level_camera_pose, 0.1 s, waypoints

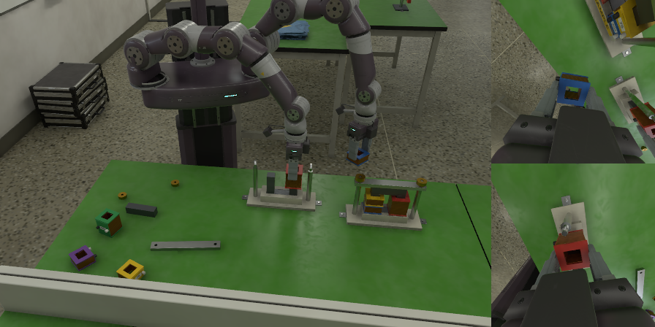R 139 817 1116, 0 100 0, -15 0 -99, 54. L 368 803 1196, 1 100 1, -80 1 -61, 54. Base. Camera 948, -1 58 82, 100 2 0
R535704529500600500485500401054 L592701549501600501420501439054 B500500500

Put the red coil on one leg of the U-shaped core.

R535707529501600500485500401043 L592700549500600500420500440044
